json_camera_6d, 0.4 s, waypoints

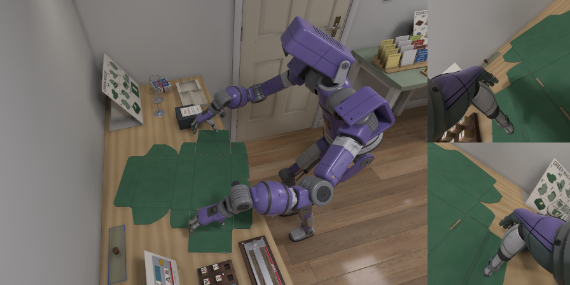R -44 -59 1410, 9 70 71, -100 4 8, 96, tips 15 -12 123, 21 106 124, 4 106 125, -13 107 122. L -24 312 1021, -4 70 71, 100 -3 9, 96, tips 15 12 123, 21 -106 124, 4 -106 125, -13 -107 122. Base. Camera 1820, -2 -70 -71
{"right": {"position": [-0.044, -0.059, 1.410], "rotation": [-0.023, 0.711, -0.703, -0.996, 0.044, 0.077], "gripper": 0.096, "thumb": [0.015, -0.012, 0.123], "index": [0.021, 0.106, 0.124], "middle": [0.004, 0.106, 0.125], "ring": [-0.013, 0.107, 0.122]}, "left": {"position": [-0.024, 0.312, 1.021], "rotation": [-0.089, -0.710, 0.698, 0.995, -0.034, 0.092], "gripper": 0.096, "thumb": [0.015, 0.012, 0.123], "index": [0.021, -0.106, 0.124], "middle": [0.004, -0.106, 0.125], "ring": [-0.013, -0.107, 0.122]}, "base": [0.000, 0.000, 0.000]}

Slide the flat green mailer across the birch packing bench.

{"right": {"position": [-0.045, -0.043, 1.428], "rotation": [-0.023, 0.711, -0.703, -0.996, 0.045, 0.079], "gripper": 0.096, "thumb": [0.015, -0.012, 0.123], "index": [0.021, 0.106, 0.124], "middle": [0.004, 0.106, 0.125], "ring": [-0.013, 0.107, 0.122]}, "left": {"position": [-0.054, 0.343, 1.054], "rotation": [-0.033, -0.711, 0.702, 0.999, -0.042, 0.005], "gripper": 0.096, "thumb": [0.015, 0.012, 0.123], "index": [0.021, -0.106, 0.124], "middle": [0.004, -0.106, 0.125], "ring": [-0.013, -0.107, 0.122]}, "base": [0.000, 0.000, 0.000]}
